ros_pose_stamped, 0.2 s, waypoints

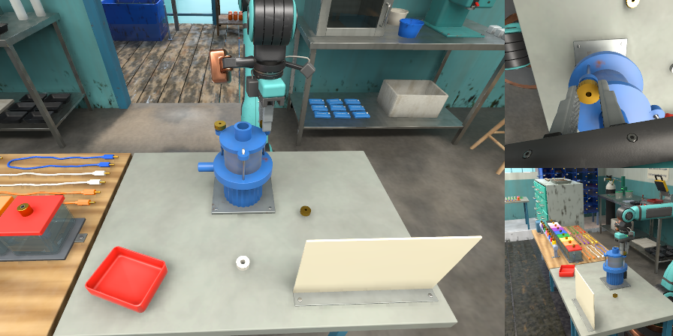R 357 1 221, 0 0 -100, 98 17 0, 24. Camera 927 -59 582, -75 4 -66, 4 100 2
pose: {position: {x: 0.3571, y: 0.0012, z: 0.2212}, orientation: {x: 0.642, y: 0.766, z: -0.001, w: 0.002}}
gripper: {position: 0.0241}

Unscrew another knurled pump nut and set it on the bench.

pose: {position: {x: 0.3558, y: 0.0013, z: 0.2213}, orientation: {x: 0.374, y: 0.927, z: 0.000, w: 0.001}}
gripper: {position: 0.0151}
